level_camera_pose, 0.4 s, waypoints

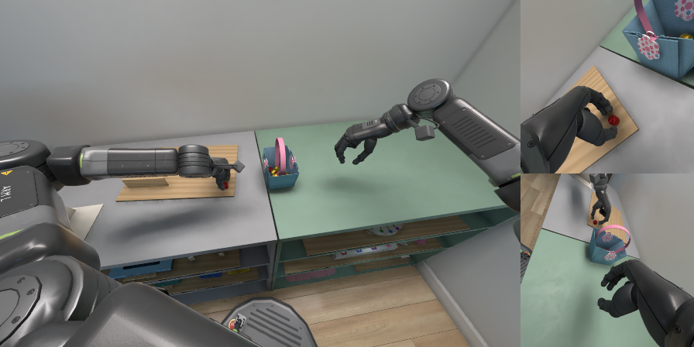R 272 369 404, 0 100 0, -94 0 35, 22, tips 15 28 125, 24 65 125, 6 65 125, -10 40 66, -21 39 60. L -139 473 406, 0 100 0, -9 0 -100, 30, tips 15 -25 124, 23 -69 126, 7 -69 125, -10 -40 66, -22 -39 59. Base. Head 22 44. Camera 510, -1 73 69, 100 2 0
R568592351500600500406500535022t500500500i500500500m500500500r500500500l500500500 L465618351500600500491500400030t500500500i500500500m500500500r500500500l500500500 B500500500 E500500

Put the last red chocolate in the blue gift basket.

Rl499500499 L465620352500600500491500400014t500492500i500510500m500507500
